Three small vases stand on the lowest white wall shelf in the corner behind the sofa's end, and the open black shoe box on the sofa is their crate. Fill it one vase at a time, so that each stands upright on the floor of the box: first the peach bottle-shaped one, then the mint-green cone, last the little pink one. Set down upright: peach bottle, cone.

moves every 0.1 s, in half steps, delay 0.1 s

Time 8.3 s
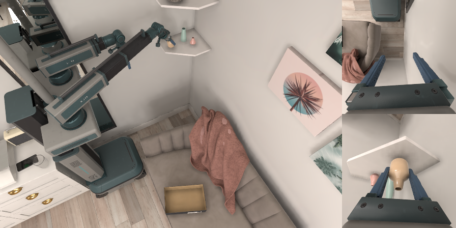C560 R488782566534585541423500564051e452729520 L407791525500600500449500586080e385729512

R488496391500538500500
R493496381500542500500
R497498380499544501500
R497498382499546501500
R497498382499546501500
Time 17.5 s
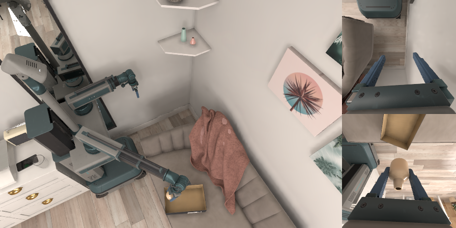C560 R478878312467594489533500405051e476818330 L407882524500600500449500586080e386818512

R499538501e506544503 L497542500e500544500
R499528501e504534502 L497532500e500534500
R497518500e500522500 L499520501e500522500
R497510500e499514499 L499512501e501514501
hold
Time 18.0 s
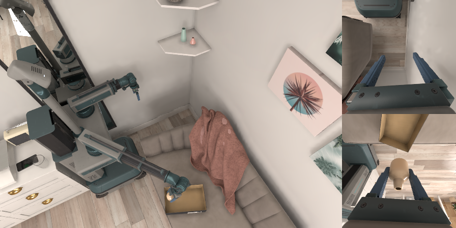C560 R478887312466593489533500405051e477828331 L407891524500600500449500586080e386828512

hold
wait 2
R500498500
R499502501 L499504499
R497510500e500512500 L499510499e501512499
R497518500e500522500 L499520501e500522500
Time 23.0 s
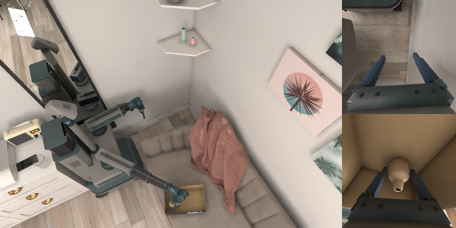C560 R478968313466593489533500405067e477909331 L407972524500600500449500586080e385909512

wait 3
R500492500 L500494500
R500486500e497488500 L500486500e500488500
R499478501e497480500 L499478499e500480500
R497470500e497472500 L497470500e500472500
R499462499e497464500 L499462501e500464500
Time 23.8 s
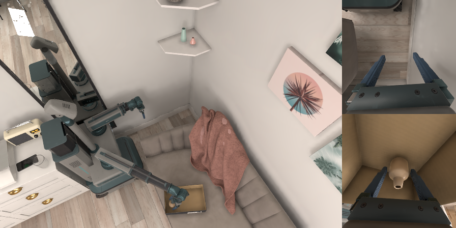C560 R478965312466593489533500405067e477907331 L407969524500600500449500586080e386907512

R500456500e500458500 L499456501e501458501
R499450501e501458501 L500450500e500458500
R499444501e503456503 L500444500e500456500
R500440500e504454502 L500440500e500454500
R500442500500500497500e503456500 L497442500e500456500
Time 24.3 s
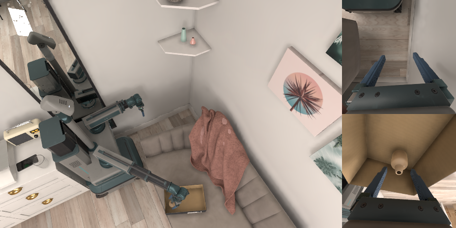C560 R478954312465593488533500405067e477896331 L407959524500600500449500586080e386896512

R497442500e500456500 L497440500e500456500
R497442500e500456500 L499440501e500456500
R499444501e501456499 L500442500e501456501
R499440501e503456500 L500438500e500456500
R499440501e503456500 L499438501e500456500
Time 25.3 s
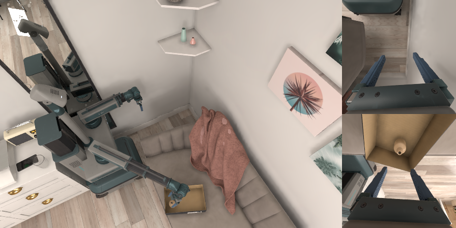C560 R478929312464593488533500405067e478871331 L407934524500600500449500586080e386871512

R499442501e503456500 L499440501e501456501
R499442501e503456500 L499440501e500456500
R499440501e503454500 L499438499e500454500
R500440500e503456500 L500438500e500456500
R500442500e501456499 L499440501e500456500
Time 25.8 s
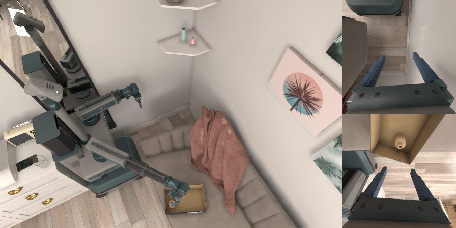C560 R478915312464593488533500405067e478856331 L407920524500600500449500586080e386856512

R497442500e501454499 L499440501e500454500
R497442500e499454499 L497440500e500454500
R499442501e501456499 L497440500e500456500
R500440500e503454500 L499438501e500454500
R499442501e503456500 L500440500e501456501
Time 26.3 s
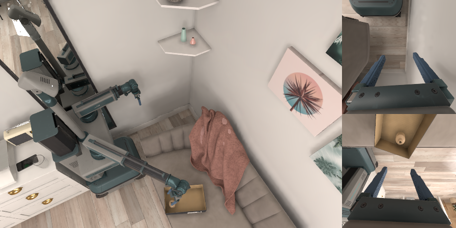C560 R478903312464593488533500405067e478843331 L407907524500600500449500586080e385843512

R497442500e501454499 L500440500e501454499
R497442500e501456499 L497440500e500456500
R500442500e501456499 L497440500e500456500
R499444501e501456499 L499442501e500456500
R499444501e500454500 L499442501e501454501
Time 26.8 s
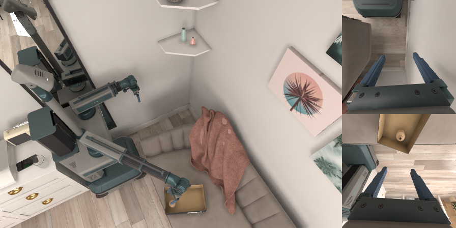C560 R478892312464593488533500405067e478833331 L407896524500600500449500586080e385833512

R497448500e499456499 L499446501e500456500
R499454499e494454497 L497452500e500454500
R497464500e496464498 L499462499e501464499
R499474501e499476499 L500476500e501476499
R499486501e500488500 L499486501e501488501
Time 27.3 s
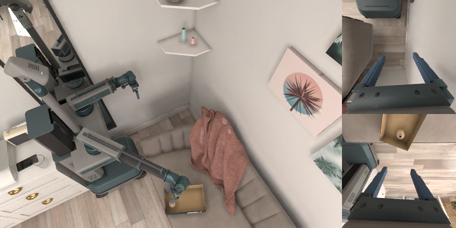C560 R478880312466593488533500405067e477821331 L407884524500600500449500586080e386821512

R500492500
hold
hold
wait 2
R497492500 L500494500
R497486500 L500488500
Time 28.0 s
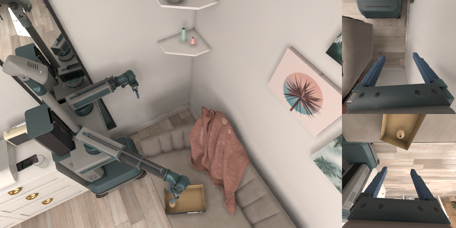C560 R478879312466593488533500405067e477820331 L407883524500600500449500586080e385820512

R499480501e500482500 L497480500e500482500
R499472501e500476500 L497474500e500476500
R499464501e500468500 L499466501e500468500
R497458500e500462500 L499458501e501462501
R497452500e501458499 L499452501e500458500
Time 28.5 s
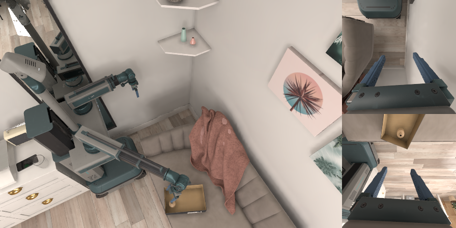C560 R478874312466593488533500405067e477815331 L407878524500600500449500586080e386815512

R497446500e503456500 L497446500e500456500
R499440501e508456500 L497440500e500456500
R499442501e507456502 L497442500e500456500
R499442501e503456500 L499442501e501456501
R497442500e503454500 L499440501e501454501
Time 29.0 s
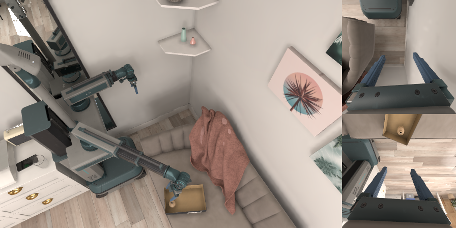C560 R478861312465593488533500405067e478803331 L407865524500600500449500586080e385803512

R497444500e501456499 L499442501e501456501
R497440500e503456500 L497438500e500456500
R499440501e503456500 L497440500e500456500
R499442501e503456500 L499440501e501456499
R499442501e501454499 L500438500e503454500
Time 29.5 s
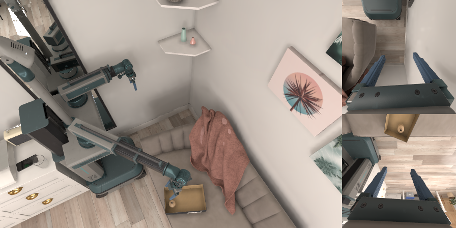C560 R478847312464593488533500405067e478788331 L407852524500600500449500586080e385788512

R497442500e501456499 L497438500e501456499
R497440500e503456500 L497438500e500456500
R497444500e501456499 L499442501e501456501
R499442501e501456499 L499440501e501456501
R499442501e501456499 L497440500e500456500
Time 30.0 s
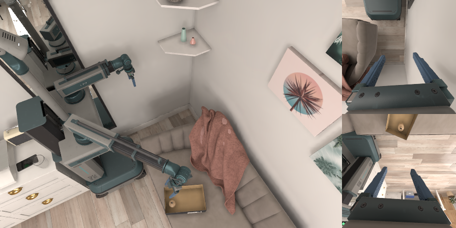C560 R478836312464593488533500405067e478778331 L407840524500600500449500586080e386778512

R499442501e503456500 L497440500e500456500
R497442500e501456499 L499440501e500456500
R497442500e501456499 L499440501e501456501
R497442500e501456499 L497440500e500456500
R499444501e501456499 L497442500e500456500
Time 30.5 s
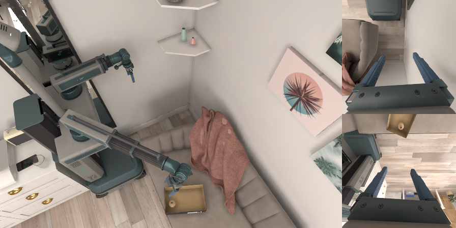C560 R478823312464593488533500405067e478765331 L407828524500600500449500586080e386765512

R499442501e503456500 L499440501e500456500
R497440500e503456500 L499438501e501456501
R497440500e503454500 L497438500e500454500
R497442500e501456499 L497440500e500456500
R497442500e501456499 L497440500e500456500
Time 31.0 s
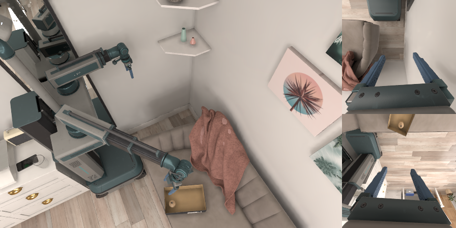C560 R478810312464593488533500405067e478750331 L407814524500600500449500586080e385750512

R499442501e501456499 L499440501e501456501
R499442501e501456499 L499440501e501456501
R499442501e500456500 L499440501e500456500
R497446500e499456499 L497444500e500456500
R497452500e494456497 L497450500e500456500
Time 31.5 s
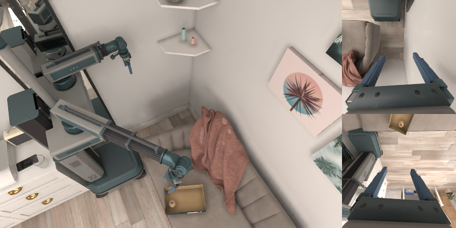C560 R478798312464593488533500405067e478740331 L407803524500600500449500586080e386740512

R497462500e494462497 L497460500e500462500
R497474500e497476500 L497474500e500476500
R499484501e500486500 L499484501e500486500
R499490501
hold
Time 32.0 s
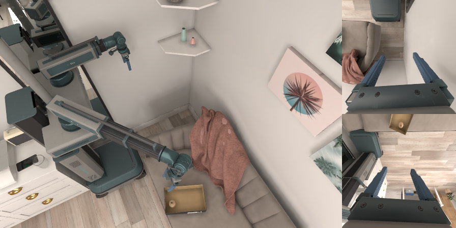C560 R478790312466593488533500405067e477731331 L408794524500600500449500586080e386731512

hold
R496496523500490500500
R500494547499480501500
R502492572497468503500
R504492589498460504500
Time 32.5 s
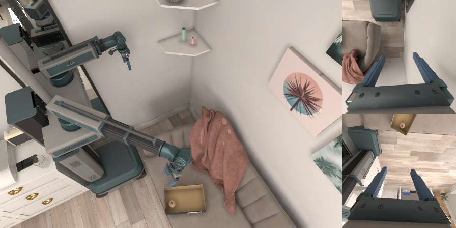C560 R479790321467593483545500411067e476731341 L407794524500600500449500586080e386731512

R505492599497456506500
R505492602496454504500
R506492604496452504500
R506492604496452504500
R506492604497454503500
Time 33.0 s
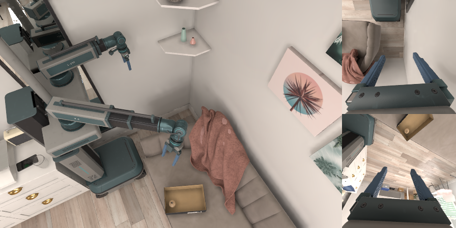C560 R482788348474590466578500438067e473731373 L408794524500600500449500586080e386731512

R506492604497454503500
R508492605497452503500
R511492605496452501500
R511492605496454501500
R511492605496454501500
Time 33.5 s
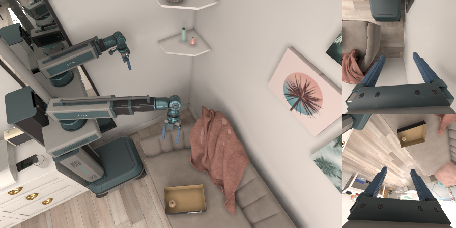C560 R484787373488588455596500473067e467731397 L408794524500600500449500586080e386731512

R509492606496454501500
R509492606497452500500
R511492608497452500500
R512492607496454498500
R512492609496454498500
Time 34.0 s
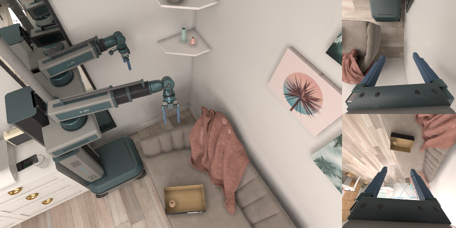C560 R488785402508586449599500516067e459731424 L407794524500600500449500586080e386731512

R511494608496454498500
R511494608497452497500
R510494611497452497500
R512492609497454497500
R513492611497454497500
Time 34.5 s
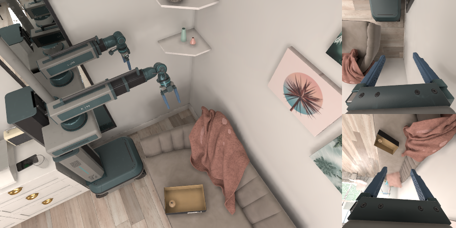C560 R491784432531584455583500556067e451731446 L407794524500600500449500586080e386731512

R513494614499452499500
R510494614499452499500
R510492614499452496500
R510492614499452496500
R510492614500454497500
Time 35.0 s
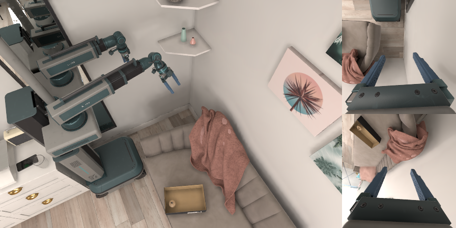C560 R496782465552581472547500588067e444731467 L407794525500600500449500586080e386731512

R510494616500452497500
R509492618500452497500
R507492616500452497500
R509492618500452497500
R509492618500452497500
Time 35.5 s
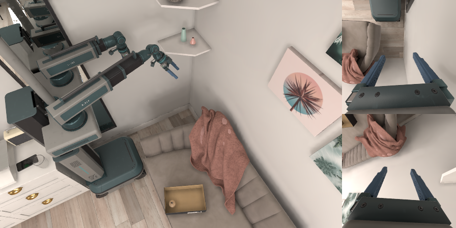C560 R499781497561579496505501600067e443731481 L407794525500600500449500586080e386731512

R507492619502452496500
R506492618503452497500
R507494619501452499500
R509494621501452499500
R507494619501452499500
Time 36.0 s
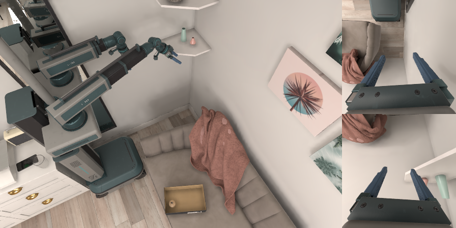C560 R502781529558578523462500592067e448731496 L407794525500600500449500586080e386731512

R506492620503452497500
R506492623503452497500
R507494622501452499500
R509494615501456499500
R509494601501464499500
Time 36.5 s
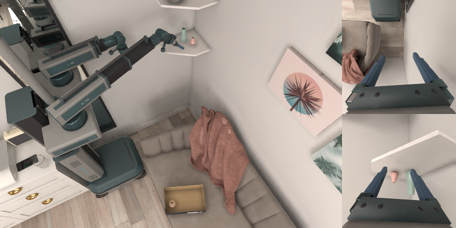C560 R504780559545577545429500571067e457731510 L407794525500600500449500586080e386731512

R507494575501474499500
R507494551500482500500
R505496528501490501500 L497496497
R504496513
hold
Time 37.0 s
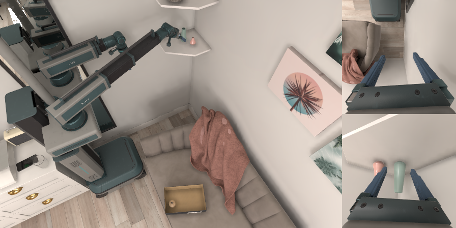C560 R507780575536577553418500557067e467731523 L407794525500600500449500586080e385731512

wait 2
R499496499
R500496500
R505494511
R510494526500500497500
R517494536
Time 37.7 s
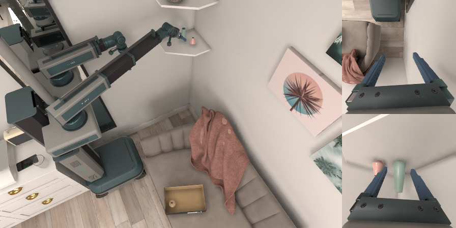C560 R508780577537576553418500557067e469731526 L407794525500600500449500586080e385731512

R520496539
R520496533
R517496527
R513494520
R509494513
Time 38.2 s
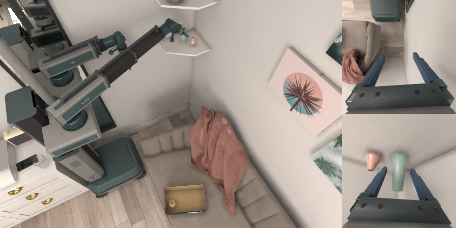C560 R513780587537576553418501557067e474731534 L407794525500600500449500586080e385731512

R504496504
R500496500
R499494499500500500494
hold
hold
hold
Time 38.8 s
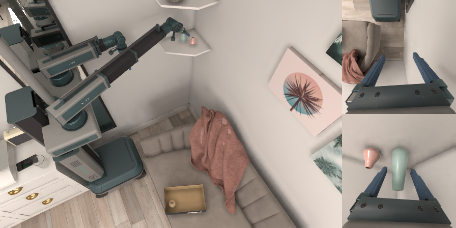C560 R514779588537576553418501557067e474731535 L407794525500600500449500586080e385731512

hold
R499496496500500500494
hold
R499496499500500500494
R499496499
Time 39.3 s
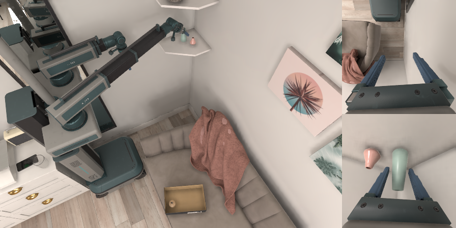C560 R514780588537576553418501557050e475731535 L407794525500600500449500586080e385731512

R499496499500500500494
hold
R497496497500500500494
hold
R497496497500500500494
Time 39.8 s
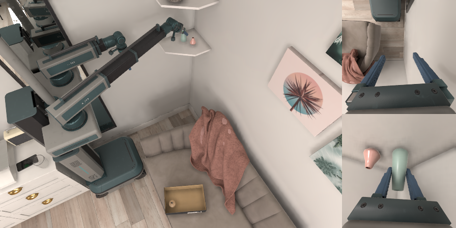C560 R514780588537576553418501557038e475731535 L407794525500600500449500586080e385731512

hold
R499496499500500500494
R499492496503500500500
R497486494506500497500
R495480491509500495500
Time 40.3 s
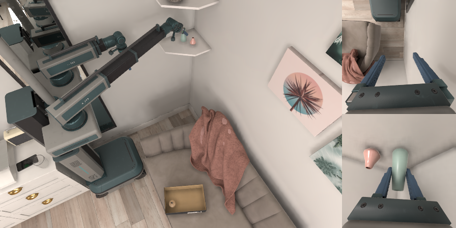C560 R514779588538575554418500557037e474731534 L407794525500600500449500586080e385731512

R491474487512500492500
R489472483512500492500
R488476481510500493500
R489484485506500495500
hold
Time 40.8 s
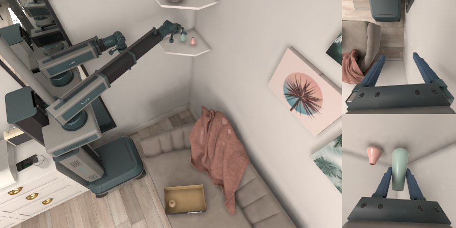C560 R512774584542568560418501557037e469731527 L407794525500600500449500586080e385731512

R497494497
hold
hold
R488496476501500501500
R480496453
R478494427501502501500
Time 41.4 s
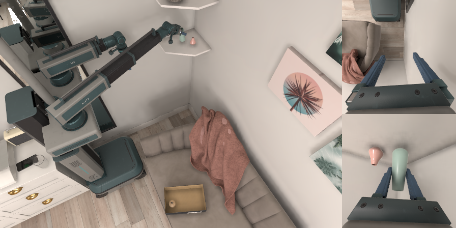C560 R510774580542567561418500557037e467731522 L407794525500600500449500586080e385731512

R483494409
R492496392500504500500
R500496385499506501500
R507498384499506501500
R510496384500506500500
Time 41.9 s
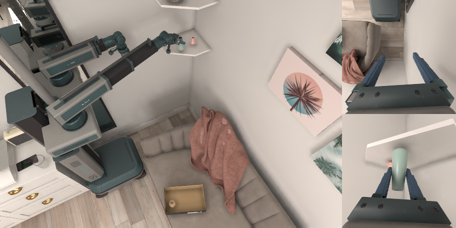C560 R508774556544567560420499560037e463731503 L407794525500600500449500586080e385731512

R514496386500506500500
R515498384500508500500
R517498386499508501500
R518498387497508500500
R519498386499508501500
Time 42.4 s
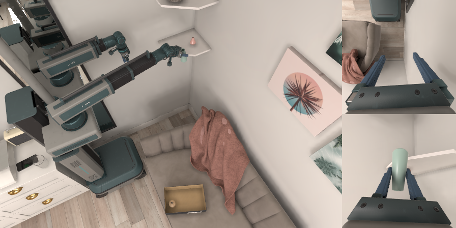C560 R513774523548568556424500565037e462731473 L407794524500600500449500586080e385731512

R519498386499508501500
R518498385499508501500
R518498387499508501500
R519498386499508501500
R519498386497510500500
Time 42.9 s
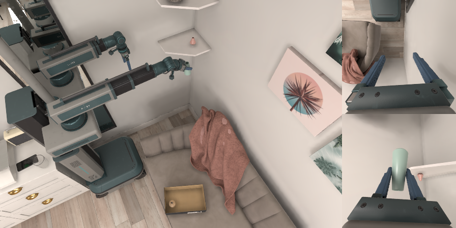C560 R518775496550569553428499570037e463731453 L407794524500600500449500586080e385731512

R519498386497510500500
R518498387499510501500
R518498387499510501500
R517500386499510501500
R517500386499510501500
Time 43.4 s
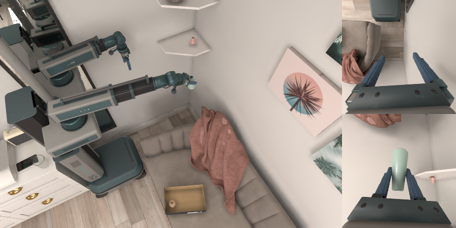C560 R523775465554569547435499576037e465731430 L407794524500600500449500586080e386731512

R517498386499510501500
R517500386499510501500
R514500386499510501500
R514500386499510501500
R514500386499510501500
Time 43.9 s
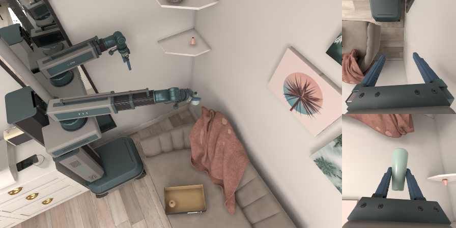C560 R527776435557571542442499581037e466731408 L407794524500600500449500586080e386731512

R514500386499512501500
R511500386497512503500
R509500387497510503500
R510500384499510501500
R508500386499512501500
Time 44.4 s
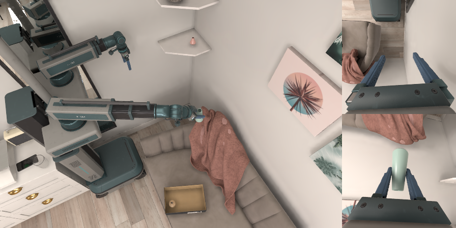C560 R531777404559572536450499586037e468731386 L407794524500600500449500586080e386731512

R508500386499512501500
R505502386499512501500
R505502386497512503500
R504502387497512503500
R502500385499512501500
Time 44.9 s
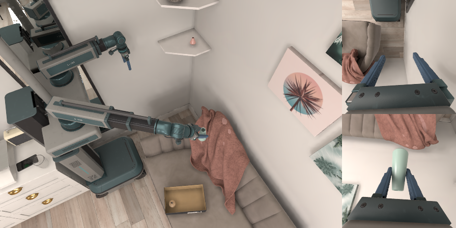C560 R533778374561574528459499591037e470731365 L407794524500600500449500586080e386731512

R501500384499512501500
R500502385497514503500
R498502390497514503500
R498502398500512503500
R496500411500510503500
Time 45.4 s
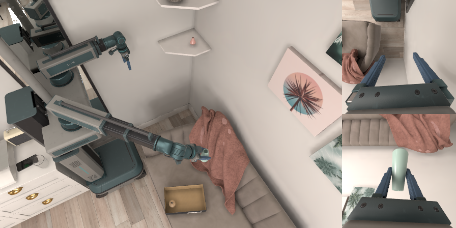C560 R534779341562576520471499596037e471731339 L407794524500600500449500586080e386731512

R495500425499508501500
R496498443499506501500
R496498460499504501500
R498498480
R497496494500502500500
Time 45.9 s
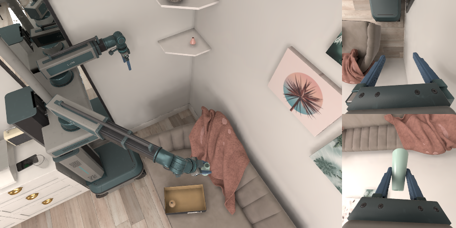C560 R533780327562577516475500597037e472731329 L407794524500600500449500586080e386731512

hold
R496496501
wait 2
R497496503
R496496504
hold
